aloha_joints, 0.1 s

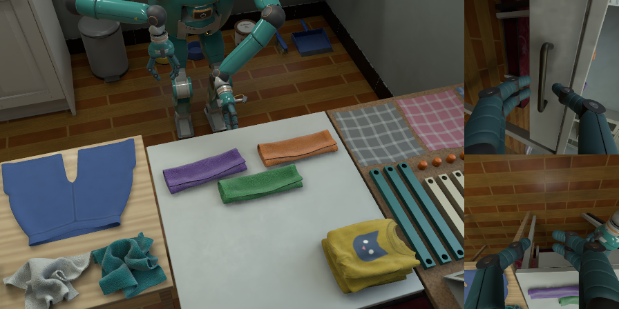R joints 128 81 -80 114 98 -86 -29, 514 -219 877, 16 0 -99, -1 100 0, 34, tips 0 -26 145, 12 25 146, -12 25 146. L joints 122 28 -117 88 -164 72 128, 698 2 715, 93 0 -36, 36 1 93, 33, tips 0 25 146, 12 -24 147, -12 -25 147. Torso joints 305. Base. Camera 1754 -337 1993, -58 18 -79, 27 96 2
[2.130, 0.496, -2.040, 1.527, -2.855, 1.250, 2.242, 0.26, 0.000, 0.025, 0.146, 0.012, -0.024, 0.147, -0.012, -0.025, 0.147, 2.231, 1.422, -1.388, 1.994, 1.719, -1.504, -0.504, 0.27, 0.000, -0.026, 0.145, 0.012, 0.025, 0.146, -0.012, 0.025, 0.146, 0.305, 0.000, 0.000, 0.000]

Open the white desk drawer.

[2.129, 0.475, -2.065, 1.467, -2.855, 1.208, 2.259, 0.26, 0.000, 0.026, 0.146, 0.012, -0.024, 0.147, -0.012, -0.025, 0.147, 2.231, 1.422, -1.388, 1.994, 1.719, -1.504, -0.504, 0.27, 0.000, -0.027, 0.145, 0.012, 0.025, 0.146, -0.012, 0.024, 0.146, 0.306, 0.000, 0.000, 0.000]
